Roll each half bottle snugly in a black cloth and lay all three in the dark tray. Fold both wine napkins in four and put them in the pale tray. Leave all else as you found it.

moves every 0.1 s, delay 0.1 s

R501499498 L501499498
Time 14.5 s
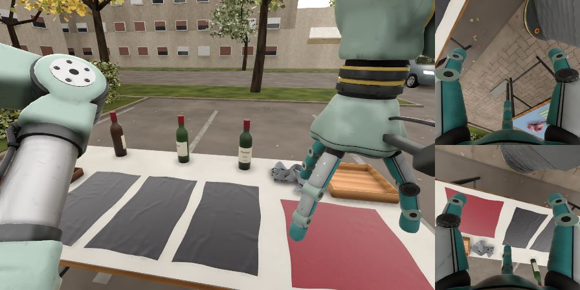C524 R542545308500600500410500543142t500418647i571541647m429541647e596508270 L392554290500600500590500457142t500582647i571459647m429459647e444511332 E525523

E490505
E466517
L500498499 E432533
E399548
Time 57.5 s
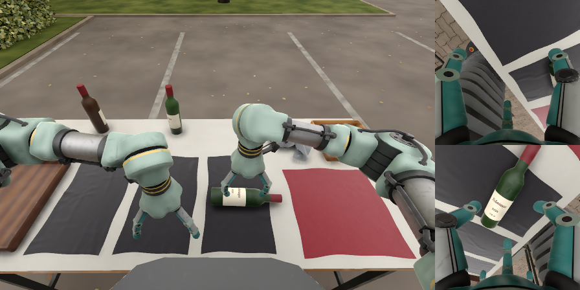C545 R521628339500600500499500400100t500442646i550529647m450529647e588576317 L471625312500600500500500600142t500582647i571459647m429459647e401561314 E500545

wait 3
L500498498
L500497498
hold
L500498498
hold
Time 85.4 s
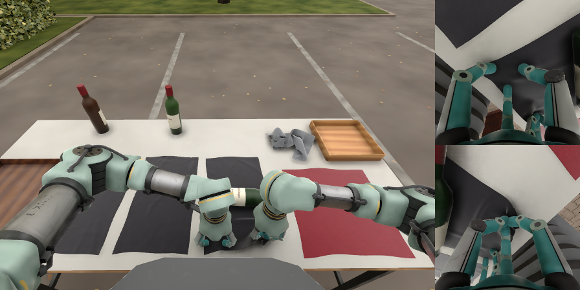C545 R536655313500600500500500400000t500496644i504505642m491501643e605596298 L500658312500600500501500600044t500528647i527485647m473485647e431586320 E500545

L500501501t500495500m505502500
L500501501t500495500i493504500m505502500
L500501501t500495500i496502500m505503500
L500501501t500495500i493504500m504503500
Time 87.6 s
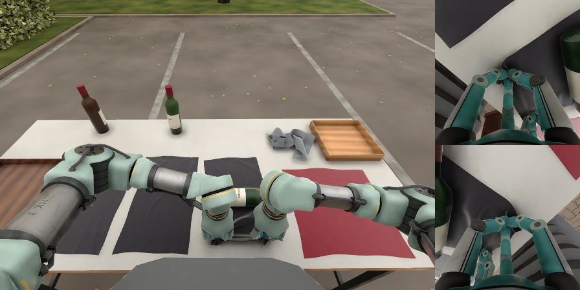C545 R536655313500600500500500400000t500496644i504505642m491500643e605596298 L501658314500600500501500600001t500509647i506496647m491497647e432586320 E500545

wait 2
R499497500 L498499499
R499496500 L498497500
R498494501499500500500 L499493501499500500500
R497492502498500500500 L500489501498500500500
R497490503 L500486502
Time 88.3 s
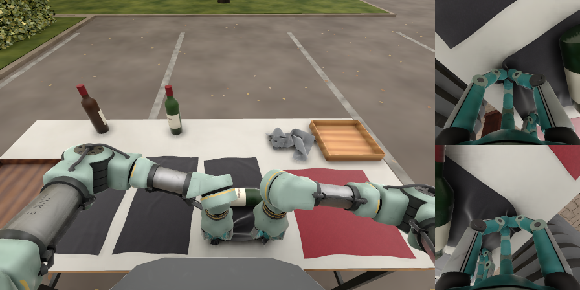C545 R536654313500600499499499400000t500496644i504505642m491500643e604594299 L501657314500600499501501600001t500509647i506496647m491497647e432584320 E500545

R497488505498500500500 L500484503498499500500
R497487505498500499500 L500484504498499500500
R497487507498500499500 L501484504497500500500
R498488507497500500500 L501484505497500500500
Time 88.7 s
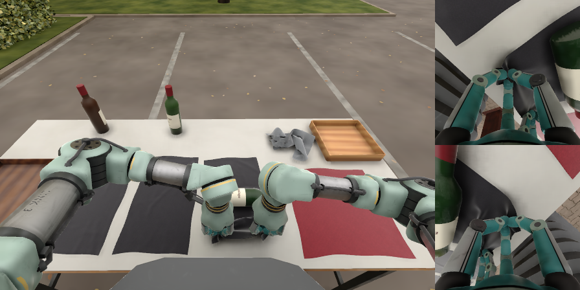C545 R535650315500600496499496400000t500496644i504505642m491500643e603591302 L501652316500600497500503600001t500509647i506496647m491497647e432581321 E500545

R498487507497500500500 L500484506497500500500
R499486507497500500500 L499485507
R499485508498500500500 L499485508498500500500
R499486509498500500500 L499485508497500500500
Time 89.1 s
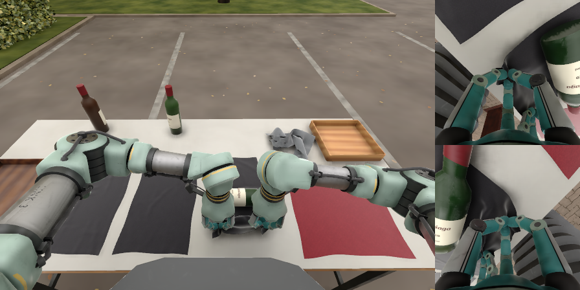C545 R535646318500600493499493400000t500496644i504505642m491500643e603587305 L502646318500600493501507600001t500509647i506496647m491497647e432577322 E500545

R499485510498500500500 L499486509497500500500
R499486510497500500500 L500486511497500500500
R499486511497500500500 L500487511
R500487511497500500500 L500488512498500500500
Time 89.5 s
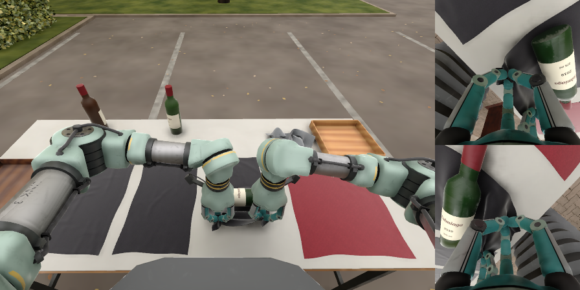C545 R535641322500599490499490401000t500496644i504505642m491500643e602583307 L502642322500599489501511599001t500509647i506496647m491497647e432574323 E500545

R500488512498500500500 L499489512498500500500
R500490512498500500500 L499490512497500500500
R499492512497500500500 L499492512497500500500
R499493513497500500500 L499493513497500500500
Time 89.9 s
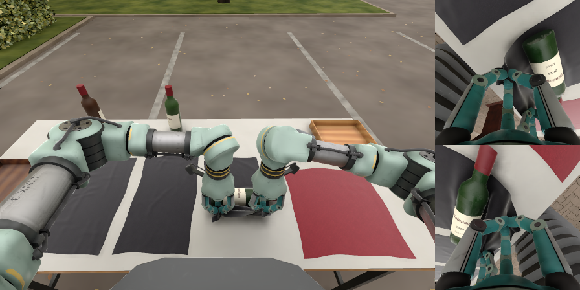C545 R535637327500599486499486401000t500496644i504505642m491500643e600579309 L502638327500599486501514599001t500509647i506496647m491497647e433571324 E500545

R499493514497500500500 L499493515497500500500
R500494515497500500500 L500494515497500500500
R500495515497500499500 L500495515497500500500
R499497515497500500500 L500497515497500500500
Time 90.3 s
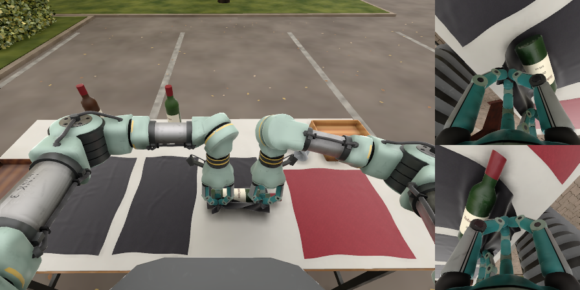C545 R535636332499598482499482402000t500496644i504505642m491500643e598577311 L502636332500598482500518598001t500509647i506496647m491497647e435569325 E500545

R499498515497500500500 L499498515497500500500
R499499515497500500500 L499500515497500500500
R500501515497500500500 L499501515497500500500
R499502515496500500500 L499502515496500500500
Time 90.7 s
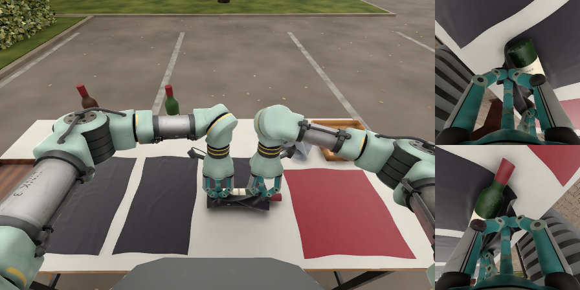C545 R535635338500598478499478402000t500496644i504505642m491500643e594577314 L502636338499598478501522598001t500509647i506496647m491497647e438568325 E500545

R500504515496500500500 L499504515496500500500
R500505514496500499500 L499506514496500500500
R499507513495500499500 L499507513495500500500
R499508513495500500500 L499508512495500500500
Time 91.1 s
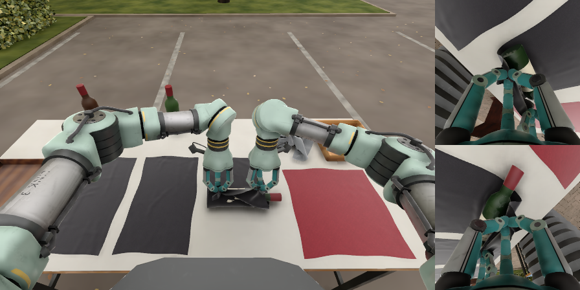C545 R535637343500596472499472404000t500496644i504505642m491500643e589577316 L502638344499596472501528596001t500509647i506496647m491497647e442568325 E500545

R499508512495500500500 L499508513495500500500
R500507513496500500500 L500507513495500500500
R500505513497500500500 L500506513496500500500
R500504512497500500500 L499504511
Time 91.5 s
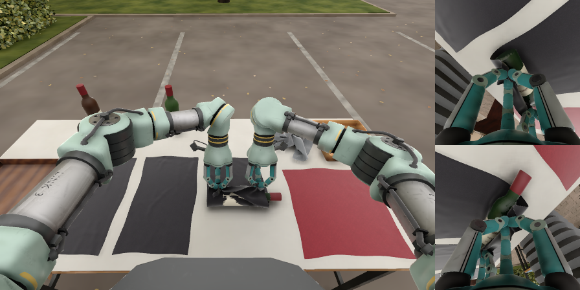C545 R535641348500594466499466406000t500496644i504505642m491500643e583579317 L502641349499594466501534594001t500509647i506496647m491497647e450569325 E500545

R499502510 L499502509498500500500
R499501507499500500500 L499501507
R499499505499500500500 L499500505
R500499502
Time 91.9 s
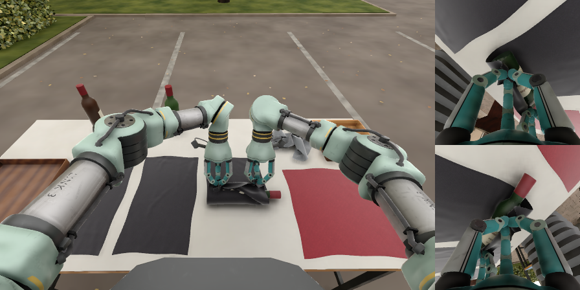C545 R535642352500593463499463407000t500496644i504505642m491500643e579579319 L502643353499593463501537593001t500509647i506496647m491497647e455570324 E500545

L499498500500500500500
hold
hold
hold
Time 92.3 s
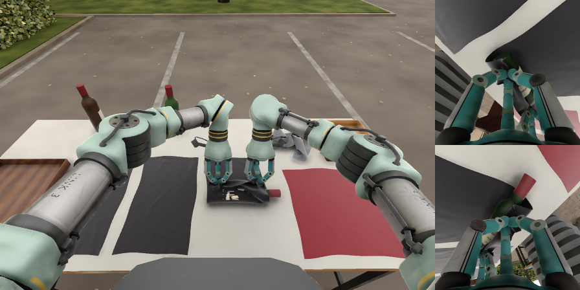C545 R535642353500593463499463407000t500496644i504505642m491500643e578579319 L502643353499593463500537593001t500509647i506496647m491497647e455570324 E500545

L499499497
hold
L499499498
hold
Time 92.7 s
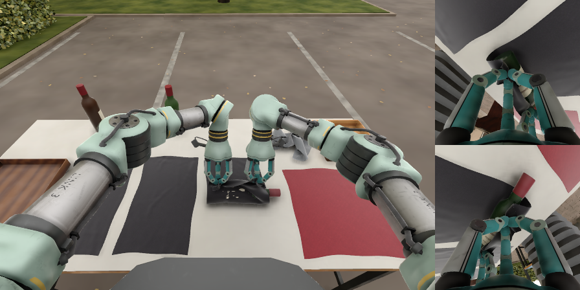C545 R535642353500593463499463407000t500496644i504505642m491500643e578579319 L502643353499593463500537593001t500509647i506496647m491497647e455570324 E500545

hold
hold
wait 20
R499499501 L499499499
R499499503 L499499502
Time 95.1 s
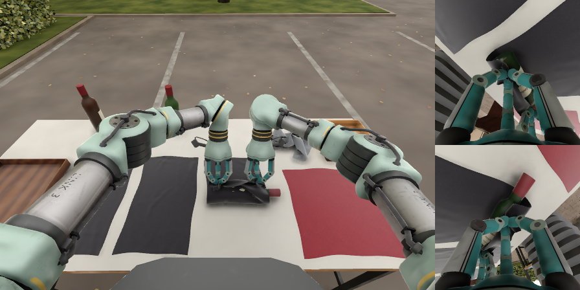C545 R535642353500593463499463407000t500496644i504505642m491500643e578579319 L502643353499593463500537593001t500509647i506496647m491497647e456570324 E500545

R499500506 L500499504499500499500
R499501508 L500500506
R499502508 L500501506
R499502507 L500502506501500500500
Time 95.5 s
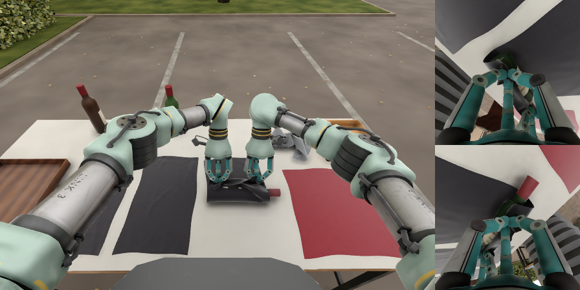C545 R535643356499593463499463407000t500496644i504505642m491500643e575579320 L502643356500593462501538593001t500509647i506496647m491497647e460570324 E500545

R500503506502499499500 L499503505502500500500
R499504505503499499500 L499504504504500500500
R499506504504500500500 L499505503504500500500
R499506504505500500500 L499506503505500500500
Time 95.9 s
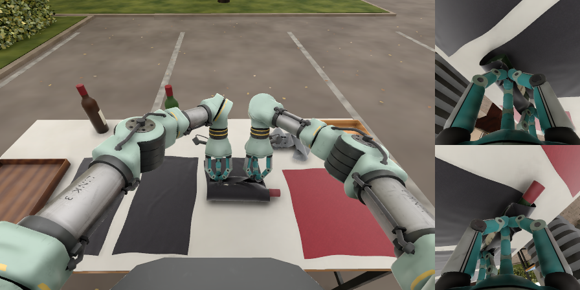C545 R535645359500594465500465406000t500496644i504505642m491500643e572580320 L502645359500594465501535594001t500509647i506496647m491497647e462571323 E500545

R500506503 L498506501504500500500
R500505501503500500500 L498505500503500500500
hold
hold
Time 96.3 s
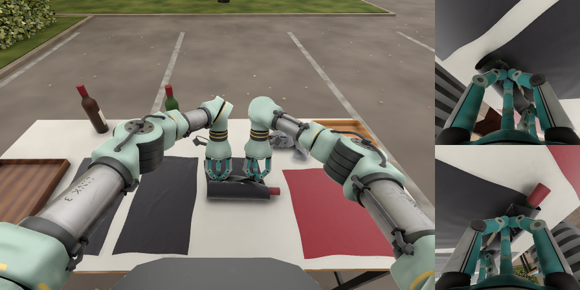C545 R535648360500595469500469405000t500496644i504505642m491500643e573582319 L502648360500595469501531595001t500509647i506496647m491497647e462572323 E500545

hold
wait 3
L498499495
hold
L498498496
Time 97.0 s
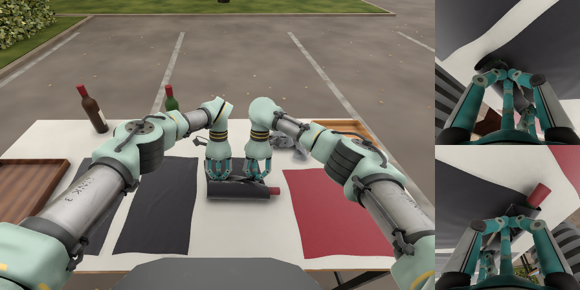C545 R535648360500595469500469405000t500496644i504505642m491500643e573582319 L502648360500595469501531595001t500509647i506496646m491497647e461572323 E500545

R499498499
hold
hold
R500498499501500500500t500515490i484488487m522491485 L498499498501500500500t500478486i475515479m528514478
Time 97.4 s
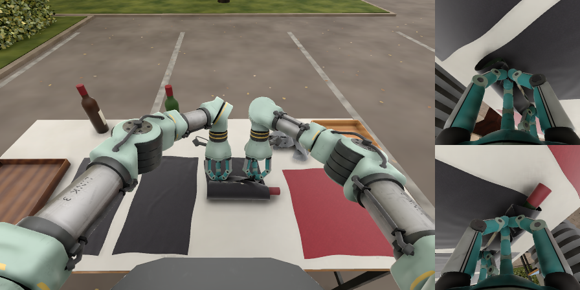C545 R535648360500595469500469405000t500496644i504505642m491500643e573582319 L502648360500595469501531595001t500509647i506496646m491497647e461572323 E500545

R500498500t500504496i494493495m511497493 L498499499502500500500t500489493i487508489m516507489
R500498500502500500500t500490501i507501502m498505501 L498498500t500504498i503499497m499498497
R499498500502500500500t500485503i513505505m492508504 L499498500502500500500t500511500i511495500m492494500
R499498500502500500500i515506505m491510504 L499498500502500500500t500512501i512494501m491493501
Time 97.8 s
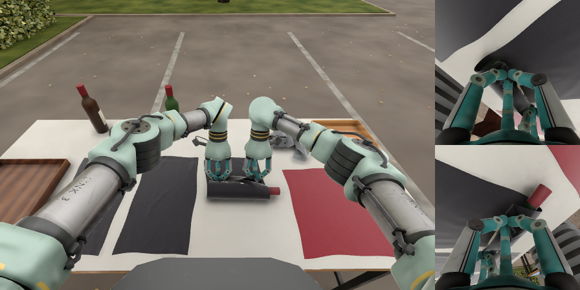C545 R535647361500596471500471404007t500488645i509506643m489503644e574582319 L502648361500596470501530596006t500513645i509495644m490495645e460572323 E500545

R500498500502500500500i510504504m493507503 L499498500502500500500m491494501
R500498500502500500500i504501501m498504501 L498498500502500500500t500502500i504498501m496497500
R500498500502500500500m500501500 L498498500502500500500m499499500
R499498500502500500500i499500500 L498498500502500500500t500499500i499500500
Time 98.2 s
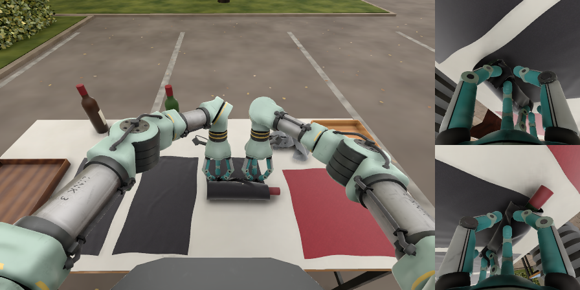C545 R535647362500596473500473404024t500480647i518510647m483510647e574582319 L502648361500596473501527596025t500520646i518490646m482490646e459572324 E500545

R499498500502500500500t500498500i501501500m499501500 L498498500502500500500t500501500i501499500m499500500
R500498501503500500500 L498498501503500499500m499500500
R501498503504500500500t500499500i501501500 L498498502505500499500
R501498505507500500500 L497498504507500500500
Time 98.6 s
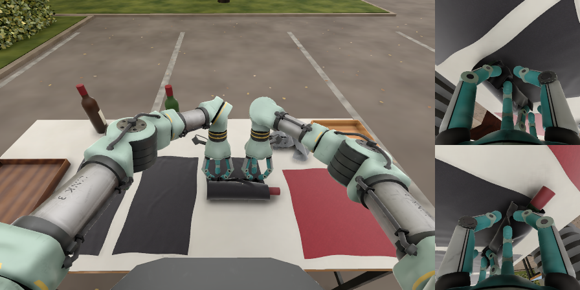C545 R535647363500597476500476403026t500479647i519510647m482511647e575582318 L501648363500597476501524597026t500521646i519489646m482490646e457572324 E500545

R501498507508500500500 L497498506508500500500
R501496510509500500500 L497496509509500500500
R501494512509500500500 L498494512509500500500
R500492512509500500500 L498492512509500500500
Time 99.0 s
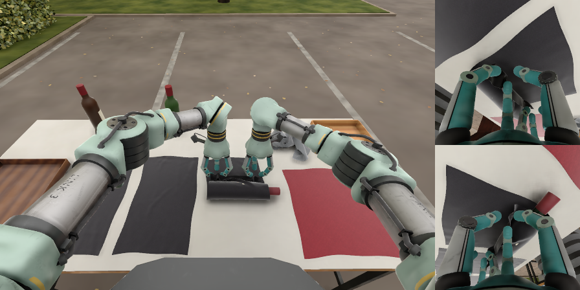C545 R536647367500599486500486401026t500479647i519511647m482511647e578582318 L501647367500599487501513599027t500521646i519489647m481490646e453570325 E500545

R501490511509500500500 L498490511509499500500
R501489507508500500500 L497489506508499500500
R501488503507500500500 L497488502507500500500
R500487499506500500500 L497487499506500500500
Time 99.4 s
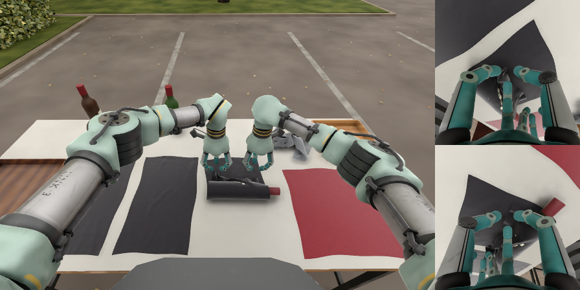C545 R536644370500600496500496400026t500479647i519511647m482511647e581581317 L500644370500600497500503600027t500521646i519489647m481490646e450568325 E500545

R501486498506500500500 L496486498506500500500
R502485498505500500500 L496486497505500500500
R502485498505500500500 L496485497505500499500
R502483498505500499500 L496484498505500500500
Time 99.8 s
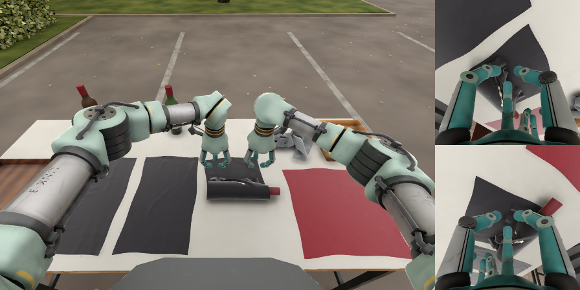C545 R537639371500600503500503400026t500479647i519511647m482511647e585580316 L499639370500600504500496600027t500521646i519489647m481490646e444565326 E500545

R502483497505500500500 L495483498504500500500
R502484498504500500500 L496485497503500500500
R502488498 L496487498503500500500
R500492498501500500500
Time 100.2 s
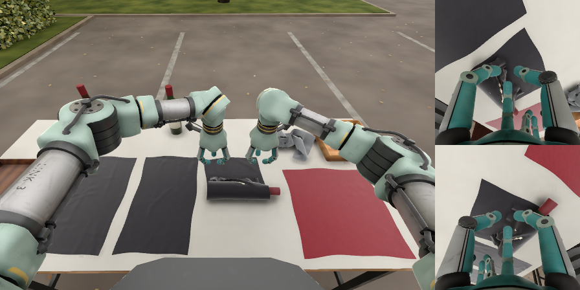C545 R538634371500600508500508400026t500479647i519511647m482511647e588577316 L498634370500600509500491600027t500521646i519489647m481490646e440561326 E500545

hold
hold
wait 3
L500498499
hold
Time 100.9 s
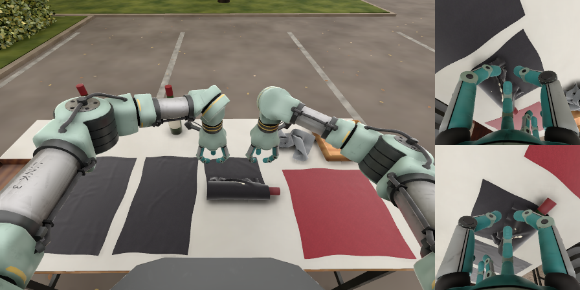C545 R538633370500600509500509400026t500479647i519511647m482511647e589577316 L498633370500600509500491600027t500521646i519489647m481490646e440561326 E500545

hold
L500499499
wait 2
R499496498503500500500t500496500i503502500m497501500 L495497498t500505500i504498500m496497500
R498493496505500500500t500488500i510506500m489506500e502505498 L490495498499500500500t500513500i511494500m489493500
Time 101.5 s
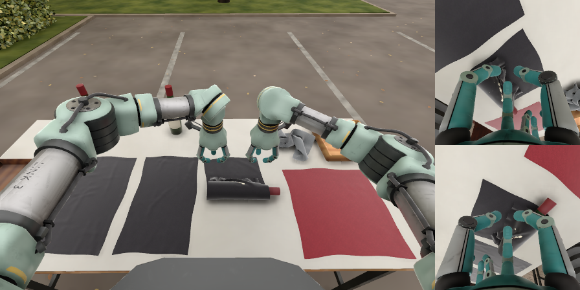C545 R538633370500600509500509400026t500479647i519511647m482511647e589577316 L498633371500600509500491600027t500521646i519489647m481490646e440561326 E500545

R496490493508500500500t500484500i514508500m486508500 L483493498t500521500i518490500m482489500
R495488491511500500500 L479493498498500500500t500525500i522487500m478487500
R493485490514500500500 L473492498498500500500t500526500i524486500m476486500
R492484488516500500500 L469493498497500500500t500525500i524486500m476486500
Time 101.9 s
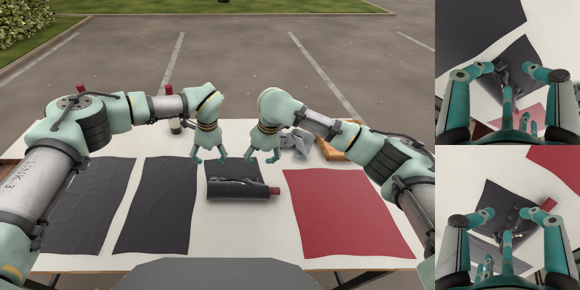C545 R537630369500598520500520402056t500463647i531518647m469518647e593578314 L492631370500600507500493600073t500546647i538478647m462478647e434559325 E500545

R491485487518500500500 L468494497497501500500t500517500
R490487487518500500500 L469495497496500500500
R489489487518500500500 L470496498496500500500
R489491487518500499500 L472497498497500500500
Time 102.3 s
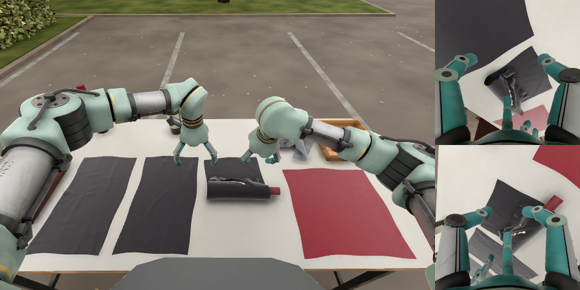C545 R534625365500591541500541409059t500462647i533519647m468519647e597579311 L481630370500600503501497600117t500566647i558467647m442467647e426557324 E500545

R489495487518500500500 L474499499498500500500
R488498486518500500500 L476499499498500500500
R487499486518500500500 L477501499
R485500486519500500500 L478503499
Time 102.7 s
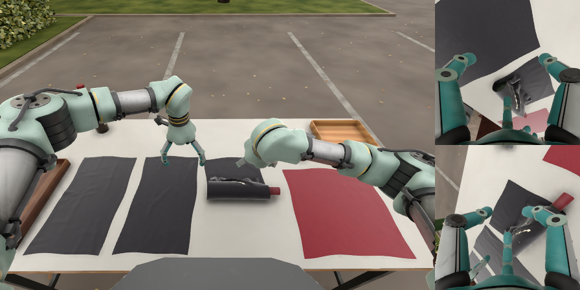C545 R530623362501580561500561420059t500462647i533519647m467519647e597585309 L472630370500600500501500600118t500567647i558467647m442466647e419557322 E500545

R484501487519500500500 L479507498
R483502487519500500500 L480510498
R482502487518500500500 L482512499
R482503487518500500500 L483514499
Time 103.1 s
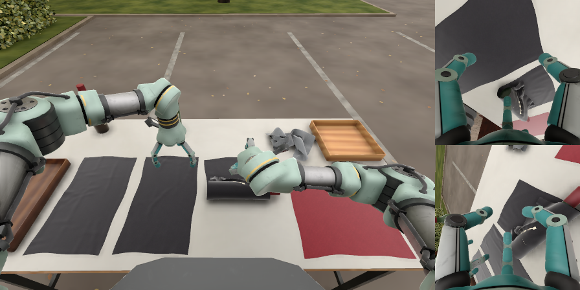C545 R524623358501563578500578437059t500462647i533519647m467519647e592594307 L464633370500600500501500600118t500567647i558467647m442466647e415559321 E500545

R483504488516500500500 L486513499
R486504490514500500500 L488512499
R489503492511500500500 L492509498
R492502494508500500500 L495507498
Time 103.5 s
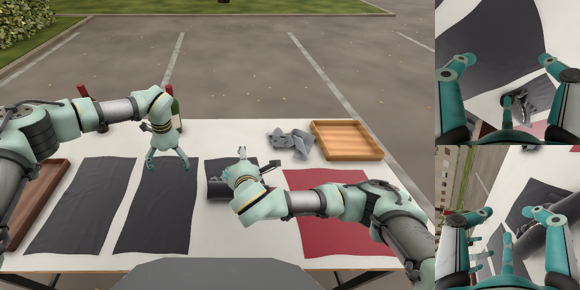C545 R518625355501547588500588453059t500462647i533519647m467519647e587602304 L459638370500600500501500600118t500567647i558467647m442466647e412562320 E500545

R495501495505500500500 L498503499
hold
hold
R501499499
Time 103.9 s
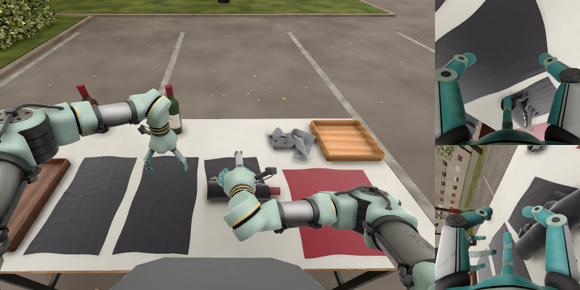C545 R517625353501542591500591458059t500462647i533519647m467519647e586604304 L458639370500600500501500600118t500567647i558467647m442466647e412563319 E500545

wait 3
R501499499
R502499500 L501498499
hold
hold
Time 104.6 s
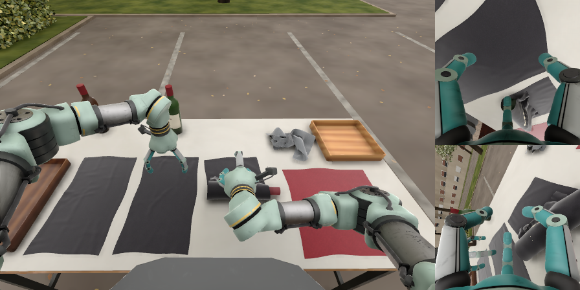C545 R517626354501542591500591458059t500462647i533519647m467519647e586604304 L458639370500600500501500600118t500567647i558467647m442466647e412562319 E500545

hold
Rt500501500
Rt500511502i497499502m503498502
Rt500532502i492497505m507495505
Rt500551494i489497508m509494508
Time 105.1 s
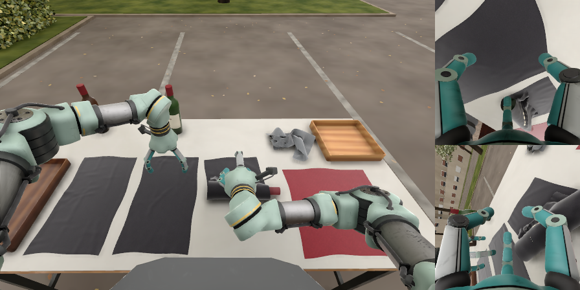C545 R517626354501542591500591458049t500474649i531519649m469518649e586604304 L458639370500600500501500600118t500567647i558467647m442466647e412562319 E500545

Rt500557483i481493505m516490505
Rt500541482i486496503m512493503
Ri491497501m508495501
Ri495498500m504497500
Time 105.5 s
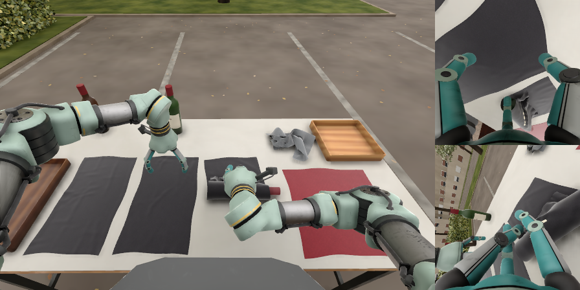C545 R517626354501542591500591458032t500530633i516514655m482510655e586604304 L458639370500600500501500600118t500567647i558467647m442466647e412562319 E500545

Rt500504497m503498500
hold
R500499499500499498500
R499499499501498495500
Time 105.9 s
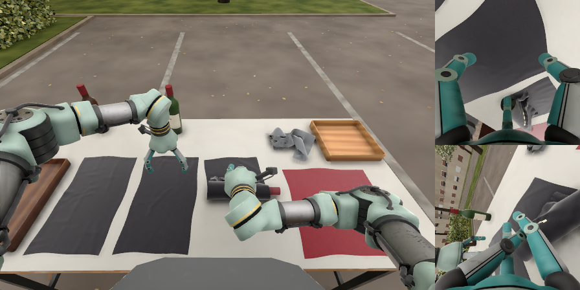C545 R517626354501542591501591458031t500534630i513513655m484508656e586604304 L458639370500600500501500600118t500567647i558467647m442466647e412562319 E500545

R499499500502497491500
R498499501503495489500
R498500501503494485500
R498502501504493483500
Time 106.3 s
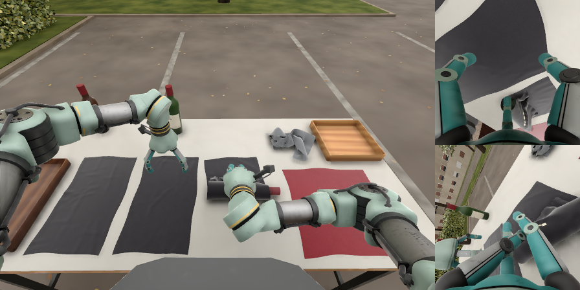C545 R517626354501539592515591461030t500534630i513513655m484508656e586602306 L458639370500600500501500600118t500567647i558467647m442466647e412562319 E500545

R498503501504493481500
R498503501504493481500
R498503501504492481500
R499504501504492481500
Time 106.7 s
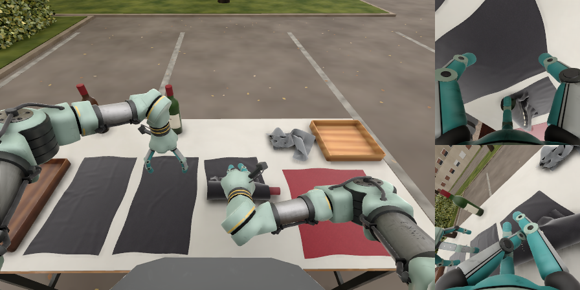C545 R516627355501534594540586468030t500534630i513513655m484508656e584599308 L458639370500600500501500600118t500567647i558467647m442466647e412562319 E500545

R500506501504492481500
R500506500504493480500
R499506499504492480500e493486510
R499506499504492481500e493486510
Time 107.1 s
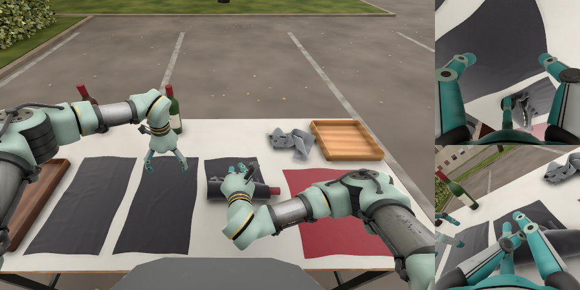C545 R515630356500529596563574477030t500534630i513513655m484508656e582595311 L458639370500600500501500600118t500567647i558467647m442466647e412562319 E500545

R500508499504492481500e493487509
R501509499504493481500e493490507
R501509499504494483500
R500508499503494486500
